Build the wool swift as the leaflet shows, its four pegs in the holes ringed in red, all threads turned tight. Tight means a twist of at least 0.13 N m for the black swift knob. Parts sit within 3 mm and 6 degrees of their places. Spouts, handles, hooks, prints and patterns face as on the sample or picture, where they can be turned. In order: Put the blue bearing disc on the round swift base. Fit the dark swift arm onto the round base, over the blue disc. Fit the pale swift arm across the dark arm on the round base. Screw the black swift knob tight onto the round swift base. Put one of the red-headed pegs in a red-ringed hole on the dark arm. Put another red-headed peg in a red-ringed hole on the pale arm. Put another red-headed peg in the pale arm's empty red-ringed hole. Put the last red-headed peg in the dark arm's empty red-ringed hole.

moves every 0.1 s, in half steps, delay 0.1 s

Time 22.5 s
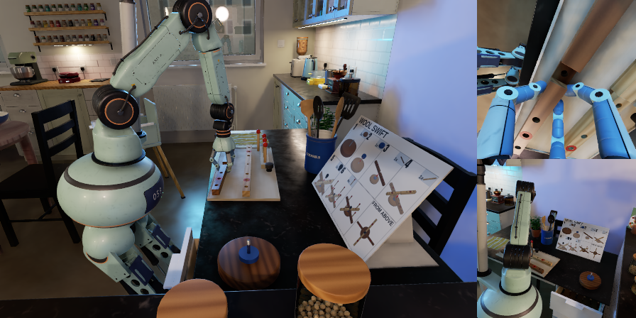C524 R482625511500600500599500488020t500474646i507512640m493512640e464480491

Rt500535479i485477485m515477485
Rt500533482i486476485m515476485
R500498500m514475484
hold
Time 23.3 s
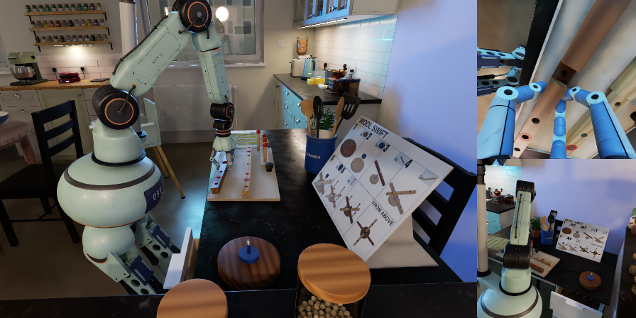C524 R483623511500600501599500487018t500474646i506511641m494511641e463478490

R502432490508500503500m510474486
R503422470508502503500i491474486m509474486
R506430442506506503500i492474486m508473486
R510446417504512503500m507473487
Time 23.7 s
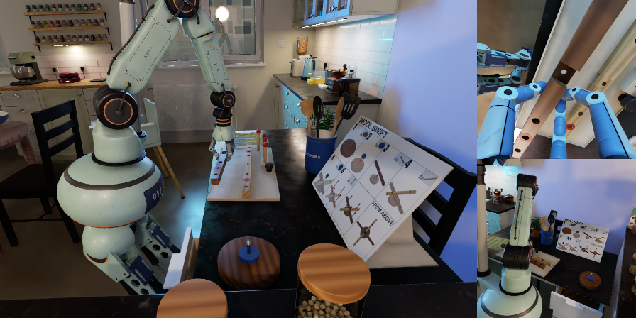C524 R483609505498600506599503485018t500474646i506511641m494511641e454467479

R513464401500514500500t500535479i493473487m506473487
R512478393498514500500
R513486391498516500500i495473488m505472488
R513490391500516500500
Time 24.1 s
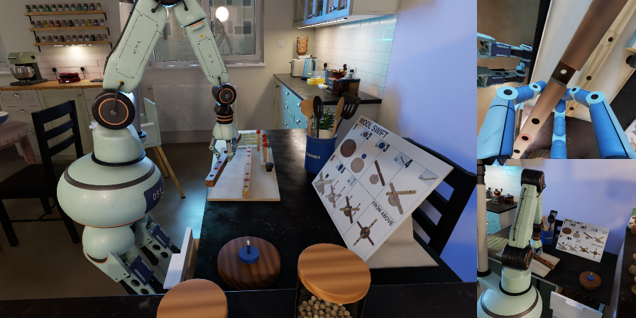C524 R486603483498600506597503474018t500474646i506511642m494511641e450462466

R513492389500516500500
R515492389498516500500
R515492391498516502500
R513492391498514502500
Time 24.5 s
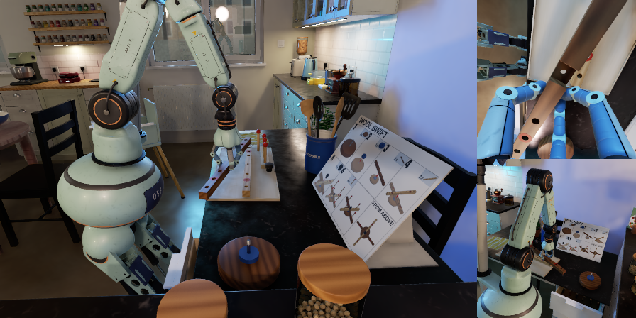C524 R489601459499600507593504463018t500474646i506510642m494511641e448461456

R513492389498514500500
R513492389498516500500t500536478i495473488m504473489
R513492391498516500500
R513492389498516500500
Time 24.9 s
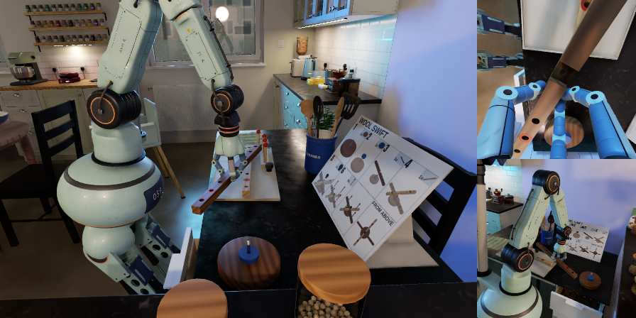C524 R491599436500600507588504453018t500474646i506510642m494511642e448462447

R513492387498516500500
R515492389498514502500
R515492389498514502500
R513492389498516500500
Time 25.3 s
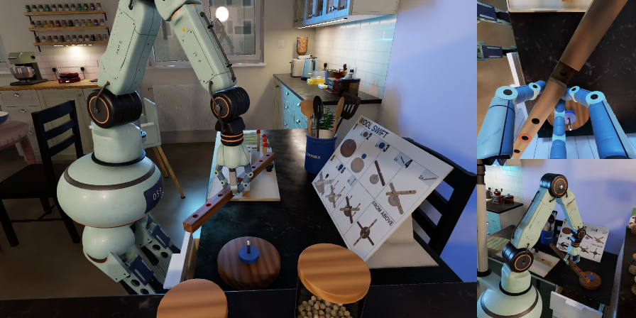C524 R494597412500600507582504443018t500474646i506510642m494511642e450465437

R513490389498516500500
R512492393498516500500
R515494391498516500500
R514498395498514500500
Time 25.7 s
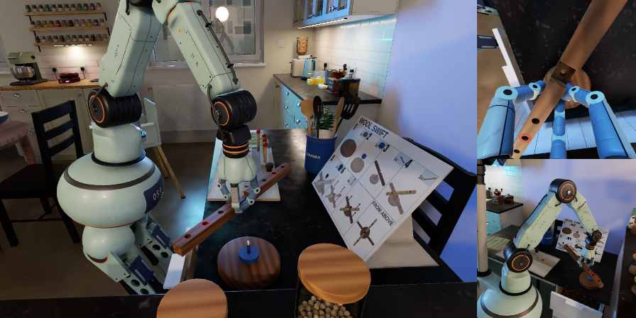C524 R498595385501600506574504433018t500474646i506510642m494511642e452470426

R511502400500514500500t500537477i496473488m503473489
R510512418500512500500
R508526439498508500500
R504530462498504500500
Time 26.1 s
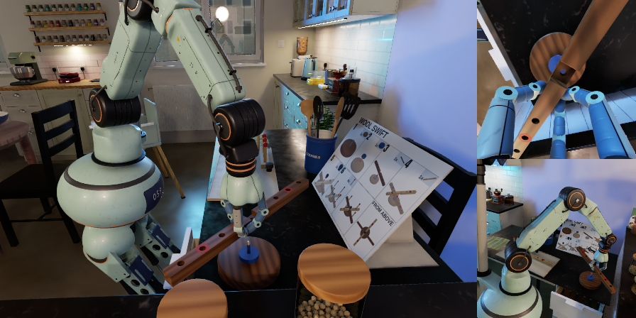C524 R499598370501600507569504428018t500474646i506510642m494511642e455478416

R501526484
R500518498
hold
hold
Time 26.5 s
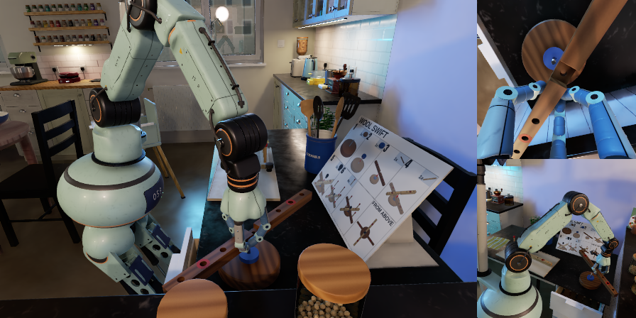C524 R500603368501600506568504427018t500474646i506510642m494511642e456481413

hold
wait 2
R495506505502500500500
R488510510504500503500
R485514514503500505500
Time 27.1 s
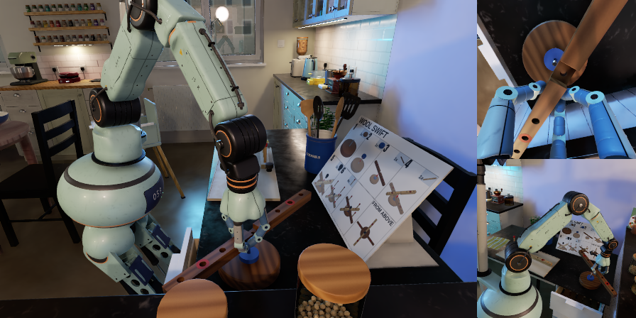C524 R498604369500600507568505427018t500474646i506510642m494511642e456481413

R487514514503500505500
R492512509
R495512503
R498512502
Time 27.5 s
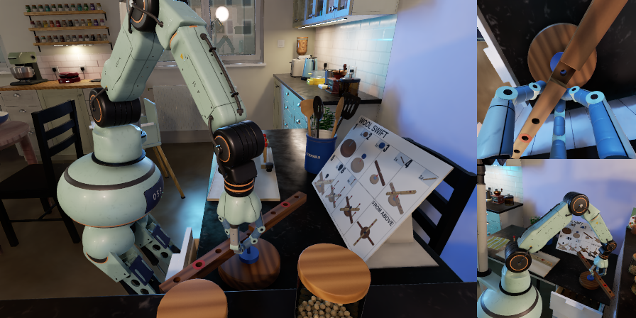C524 R496607371498600508568507427018t500474646i506510642m494511642e457482413

R500512500
R500518500
R500524500
R500528500
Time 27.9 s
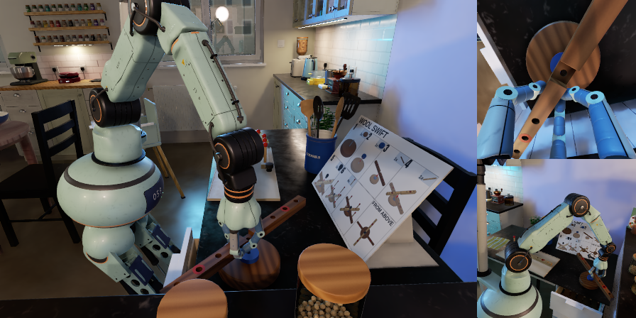C524 R496611371498600508568507427018t500474646i506510642m494511642e459484411

R500530500
R500526500
R500520500
R500512500
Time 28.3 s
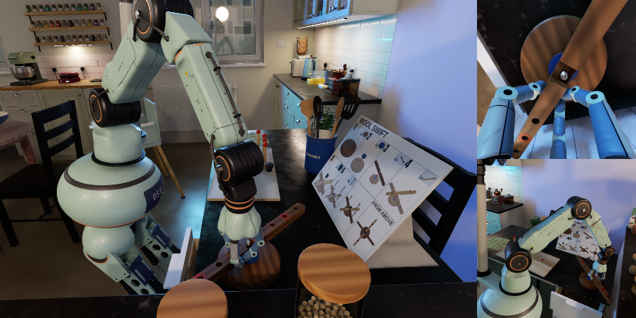C524 R496617371498600508568507427018t500474646i506510642m494511642e460488410

hold
hold
Rt500521490i496488494m504488495
Rt500499500i499500500m500499500
Rt500498500i502501500m498501500
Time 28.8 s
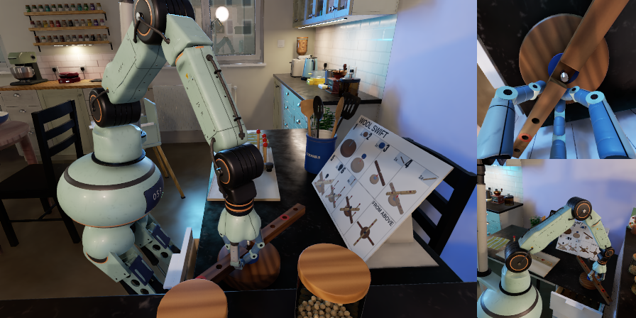C524 R496617371498600509568507427019t500473646i507511642m494511642e461488409

Rt500496500i503502500m496502500
Rt500493500i514506502m487506502
Rt500492501i519507504m481507504
Rt500496501i516503504m485503504
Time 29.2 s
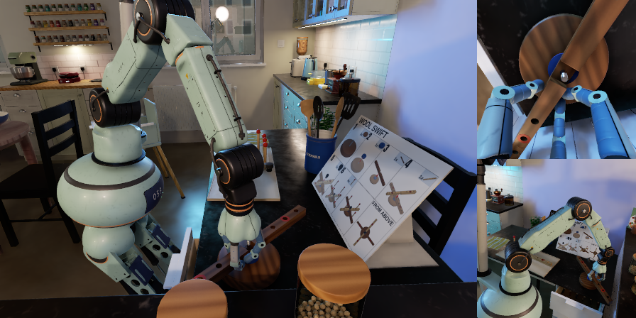C524 R496617371498600509568507427034t500467646i515515643m485515643e461488409

Rt500503500m491500502
R500498500t500504500m496499501
R500486500i502500500
R500468500
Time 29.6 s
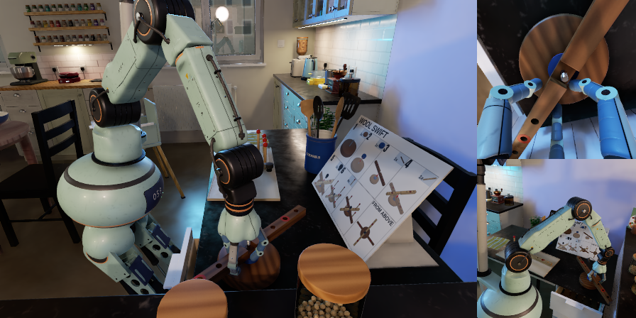C524 R496617371498600509568507427047t500467647i527516646m473516646e460488410

R501446504m499500500
R502434514500498500500t500499500i502500500m498501500
R502438545500494500500
R505454576498488500500
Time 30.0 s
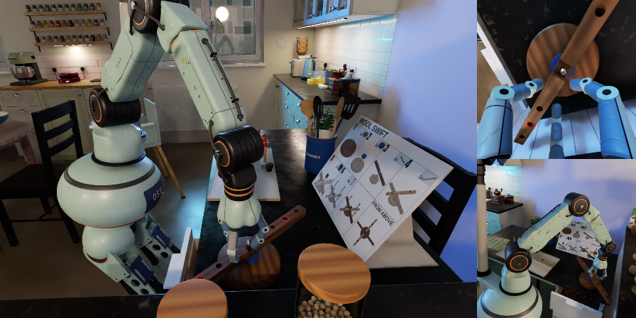C524 R497605374499600508569507428049t500467647i528516646m472517646e456479416

R510474597498484500500
R512488608498482500500
R510498609500482500500
R509504611500482500500
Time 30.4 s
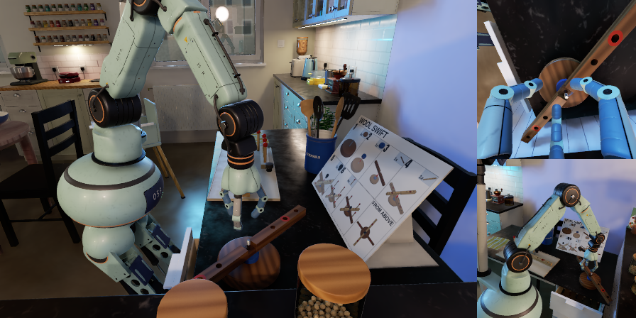C524 R499600395498600506577505437051t500467647i529516646m471517646e455471429

R509506611500482500500
R509506613498482500500
R509504611498482500500
R509504611500482500500
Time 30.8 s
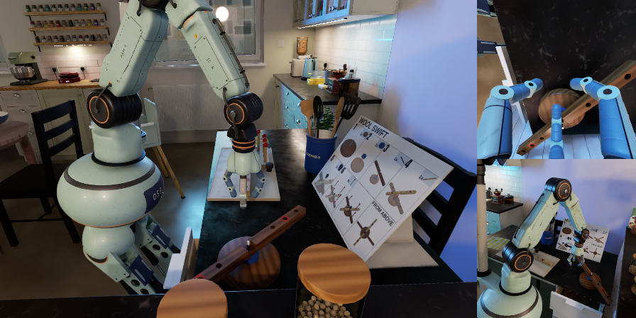C524 R500601419498600504585504448051t500467647i529516646m471517646e455468441

R509506613500482500500
R510506609500482498500
R509506611500482498500
R509504611500482498500
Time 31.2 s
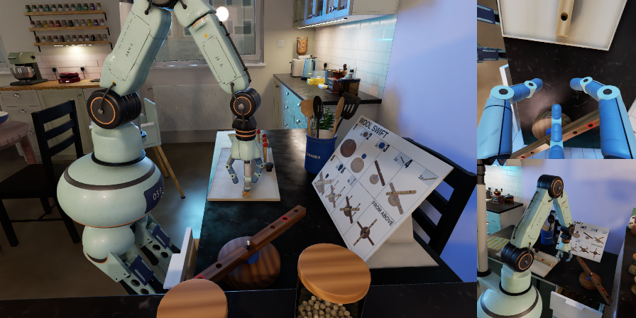C524 R503602443498600502591503460051t500467647i529516646m471517646e457467451

R510504609500482498500
R509506611500482498500
R509506613500482500500
R509506611500482500500
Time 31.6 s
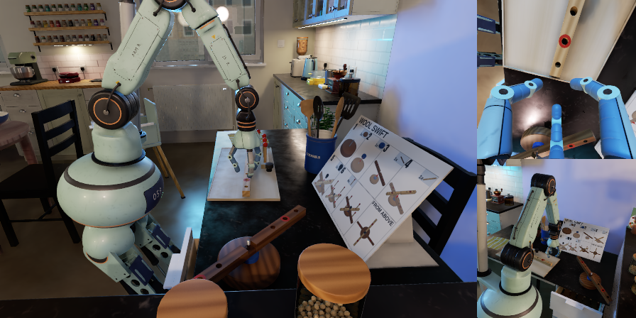C524 R505603467499600501596502472051t500467647i529516646m471517646e458468462

R510508609500482498500
R510510609500482498500
R508516605500484498500
R507524592500486498500
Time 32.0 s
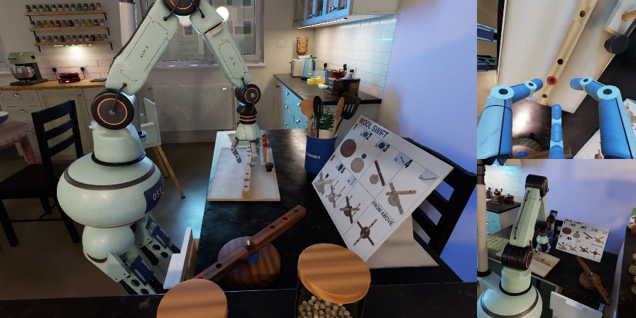C524 R507605491499600500599501486051t500467647i529516646m471517646e461471474

R506534570500488498500
R504540545502492500500
R502536523
R501526506
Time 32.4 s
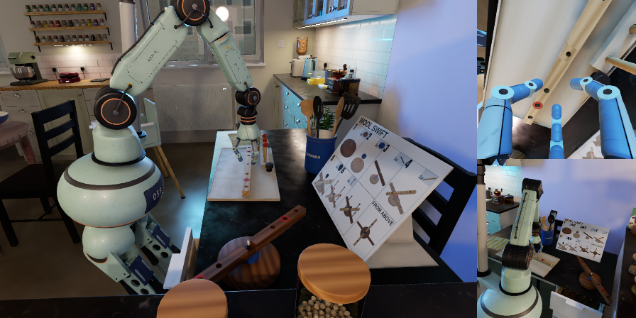C524 R508613504500600499600500493051t500467647i529516646m471517646e466478481

R500512500500500498500
R498504498
hold
hold
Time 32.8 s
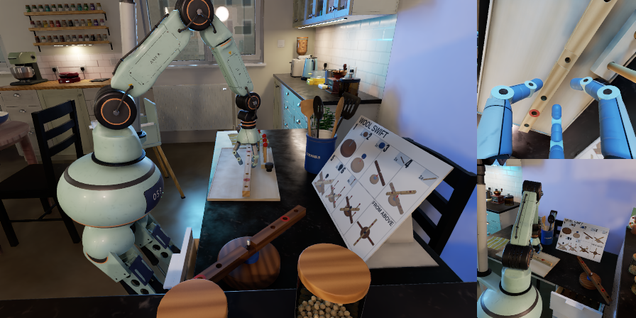C524 R508615504500600500600500493051t500467647i529516646m471517646e467479481

hold
R500514500
R502528500
R502536500
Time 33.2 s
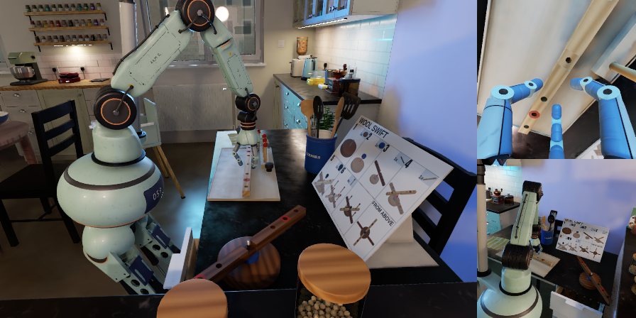C524 R508618504500600500600500493051t500467647i529516646m471517646e469480482

R500538500
R500532500
R500524500t500506500i495498500m504497500
R502512500t500512500i490495500m510494500
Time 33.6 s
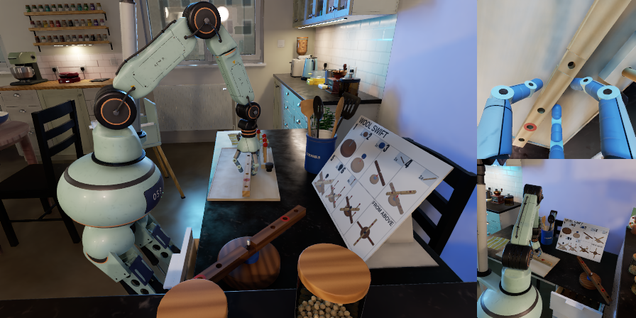C524 R508625504500600500600500493049t500468647i528516646m472516646e472485484

R502504500500502500500t500511500i490495500
R500500500t500503499i496498499m503498499
Rt500514493i484490491m517489491
Rt500526485i471482479m530481479
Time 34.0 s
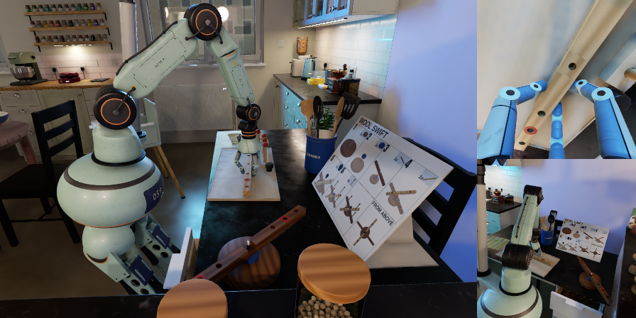C524 R508625504500600500600500492034t500474647i520513646m479514646e473486484

Rt500531481i467479474m534478473
Rt500531481i475480480m525479479
Rt500534480i482477484m517477484
Rt500532481i485476485m515476485
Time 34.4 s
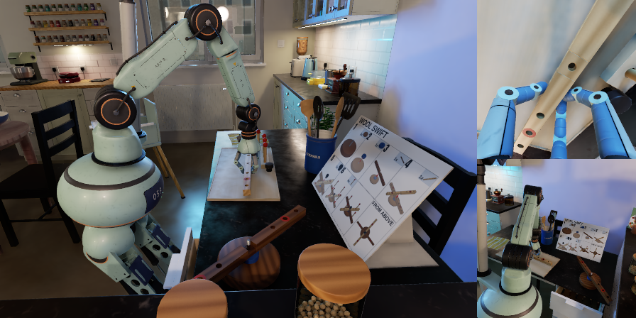C524 R508625504500600500600500492020t500476645i507513640m493513640e473486484

Rt500532482i486475485m514475485
R500496500
R500484500502500500500t500533481i487475484m513474484
R500468498506500501500
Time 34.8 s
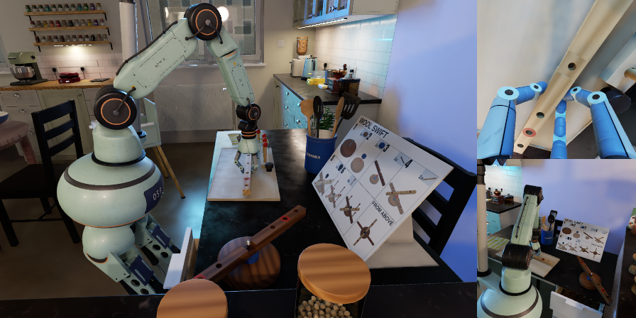C524 R508624504500600500600500492019t500475645i507512641m493513641e472485483

R501446494508500503500i488474484m511474485
R500428486510500504500
R501426458508502503500t500534480i490474485m509473486
R504436430506500503500
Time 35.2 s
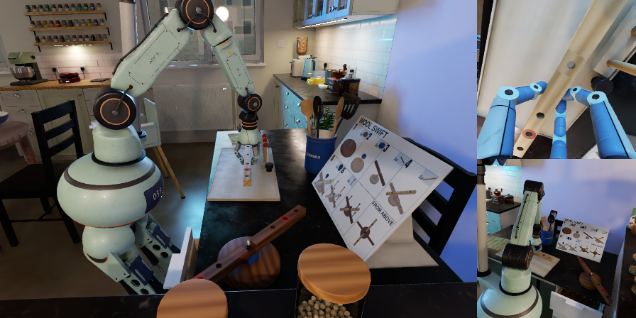C524 R508611500498600506600502492019t500475646i507512641m494512641e465475476

R506454408i491473486m508473487
R505470397t500534479i492473486m507472487
R508482396
R506488393500498500500t500535479i494473487m505472488
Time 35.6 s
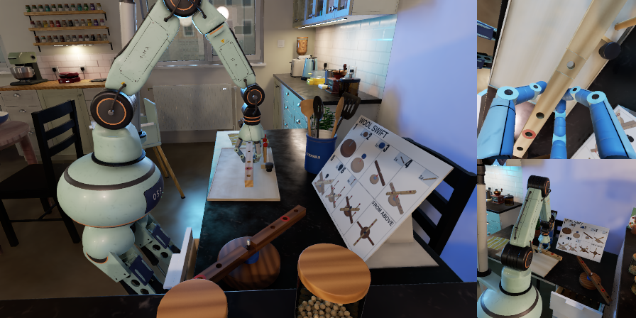C524 R509603479497600508600503492018t500474646i507511642m494511641e461470464

R506492392500488500500
R506492392498478500500i495472487m504472488
R506492392498472500500
R506492392498472500500
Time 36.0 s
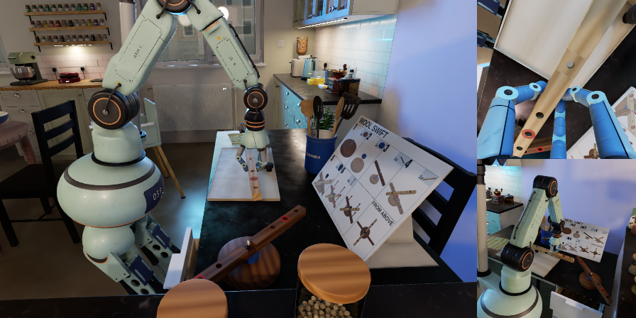C524 R511601456497600507600503506018t500474646i507511642m493511641e460469454

R506492392498472500500
R506490392498472502500
R506492393498474502500
R508492394498474500500t500536478i495473488m503472489
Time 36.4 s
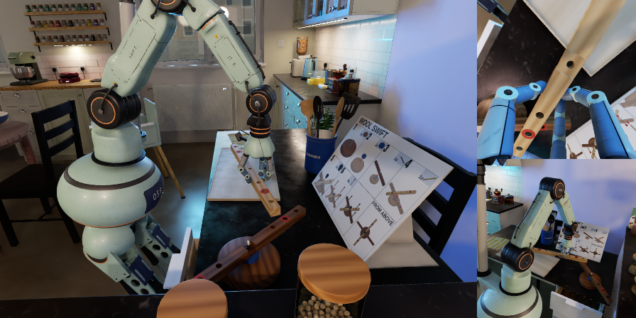C524 R512600432495600506596503526018t500474646i507511642m493511641e460471445

R508490394500472500500
R506490393500472500500
R506492392498472500500
R506492392498472500500
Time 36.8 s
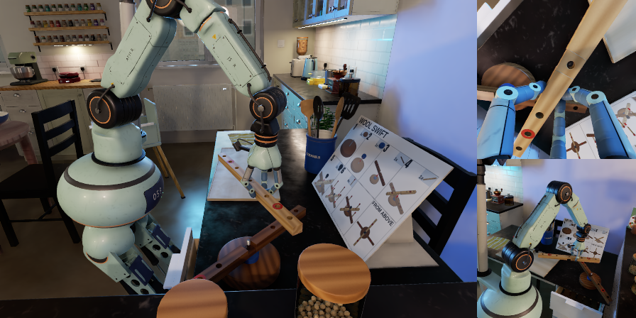C524 R513598409494600505589503546018t500474646i507511642m493511641e461474435

R506492393498474500500
R506494395498474500500
R505500401500474502500
R506508408500476502500
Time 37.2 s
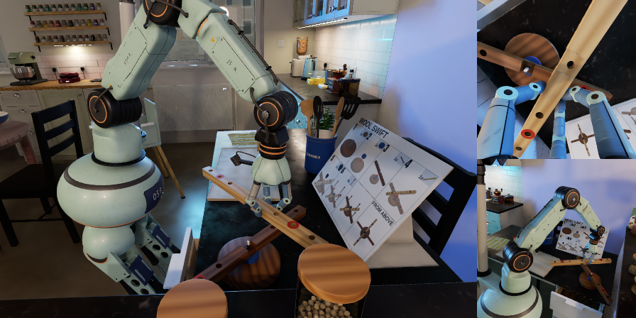C524 R514597386493600504578503562018t500474646i507511642m493511641e463480424

R504520428498482500500t500537477
R502528452498490500500
R502528478
R501524494
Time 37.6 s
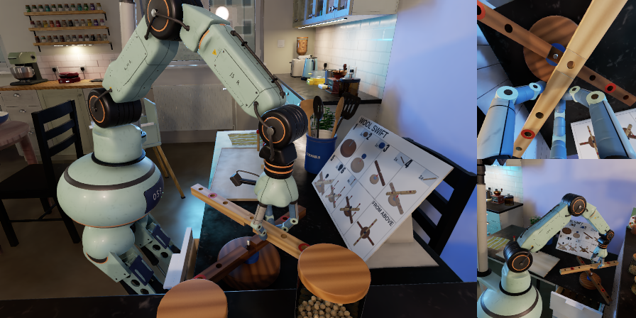C524 R515602375492600503572503569018t500474646i507511642m493511641e466487417

R500512500i496473488m503473490
R500504502
hold
hold
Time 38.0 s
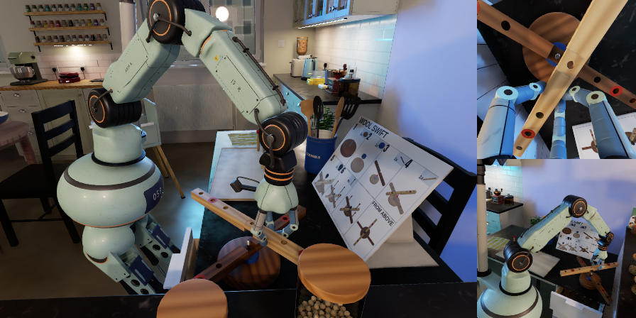C524 R515604375493600503573504569018t500474646i507511642m493511642e466488417

hold
R495508493
R490516486498500502500
R489520484495502503500
R489520484495502503500t500537476m502473490
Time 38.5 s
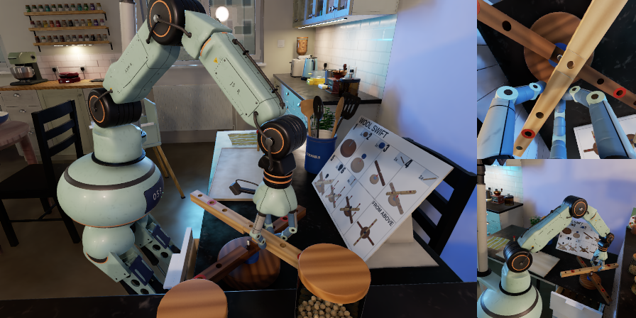C524 R513607373492600501573505568018t500474646i507511642m493511642e467489416

R492518488
R497514495
R498512498
R500512500
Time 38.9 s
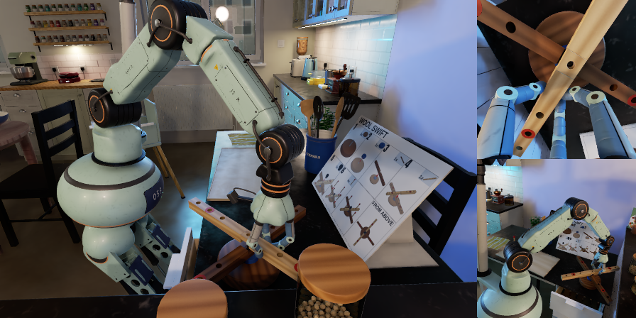C524 R512610371491600500573507568018t500474646i507511642m493511642e467491414

R500514500
R500516500
R500516500
R500514500
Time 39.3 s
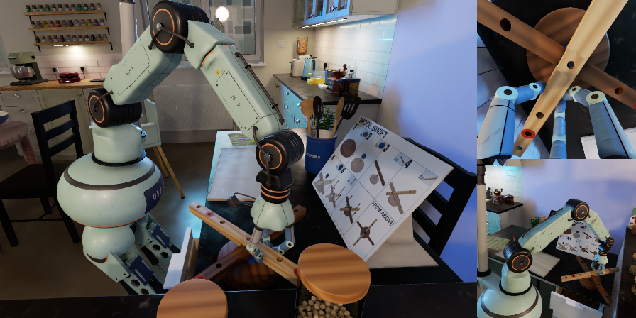C524 R512614371491600500573507568018t500474646i507511642m493511642e468493414

R500508500
hold
hold
hold
hold
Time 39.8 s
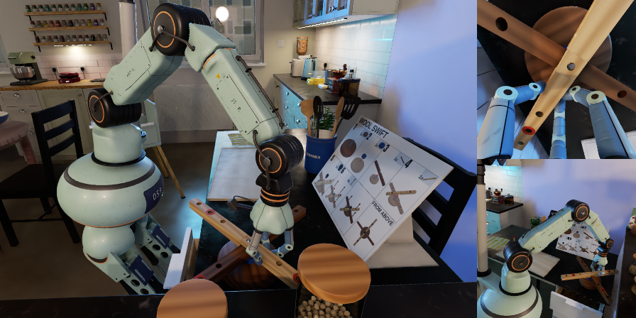C524 R512615371491600500573507568018t500474646i507511642m493511642e469494413

R501502496
R499502494
hold
R501504496
R502504498t500534482i478481478m522481478
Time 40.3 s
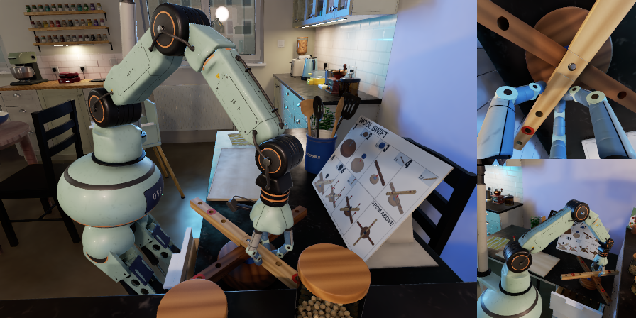C524 R512615371491600500573507568018t500474645i507511642m493511642e468494413

R502506498
hold
hold
Ri480479479m520478479
